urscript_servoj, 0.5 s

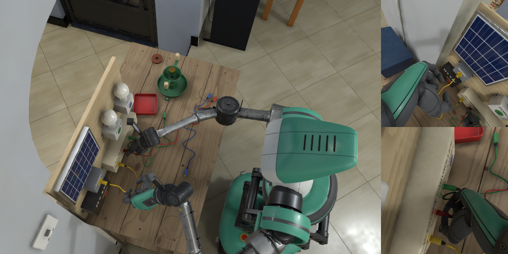R joints 103 -1 -82 45 -114 77 -23, 741 52 60, 52 57 -63, 0 -74 -67, 1, tips 16 36 106, 18 58 109, 6 46 61, -10 44 54, -23 43 50. L joints 104 53 -47 105 61 -100 123, 611 235 320, 57 -54 -62, -45 -84 31, 13, tips 17 -28 107, 17 -67 108, 6 -43 74, -10 -40 66, -21 -39 59. Torso joints 145. Base. Camera 381 490 1423, 9 -42 -90, -96 -28 4
servoj([1.8017, -0.0108, -1.4296, 0.7891, -1.9934, 1.3408, -0.3937]) # right
rq_move(254) # right
set_thumb([0.016, 0.036, 0.106]) # right
set_index([0.018, 0.058, 0.109]) # right
set_middle([0.006, 0.046, 0.061]) # right
set_ring([-0.010, 0.044, 0.054]) # right
set_little([-0.023, 0.043, 0.050]) # right
servoj([1.8092, 0.9244, -0.8278, 1.8239, 1.0602, -1.7397, 2.1427]) # left
rq_move(222) # left
set_thumb([0.017, -0.028, 0.107]) # left
set_index([0.017, -0.067, 0.108]) # left
set_middle([0.006, -0.043, 0.074]) # left
set_ring([-0.010, -0.040, 0.066]) # left
set_little([-0.021, -0.039, 0.059]) # left
set_torso([0.145])
set_base([0.000, 0.000, 0.0000])

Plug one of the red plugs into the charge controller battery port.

servoj([1.8012, -0.0027, -1.4297, 0.8090, -1.9943, 1.3434, -0.3886]) # right
set_thumb([0.018, 0.039, 0.104]) # right
set_index([0.020, 0.050, 0.105]) # right
set_middle([0.006, 0.045, 0.064]) # right
set_ring([-0.010, 0.043, 0.057]) # right
set_little([-0.022, 0.041, 0.051]) # right
servoj([1.8089, 0.9259, -0.8270, 1.8253, 1.0610, -1.7397, 2.1429]) # left
set_thumb([0.017, -0.027, 0.107]) # left
set_index([0.017, -0.066, 0.108]) # left
set_middle([0.006, -0.044, 0.074]) # left
set_little([-0.021, -0.038, 0.059]) # left
set_base([0.000, 0.000, 0.0003])
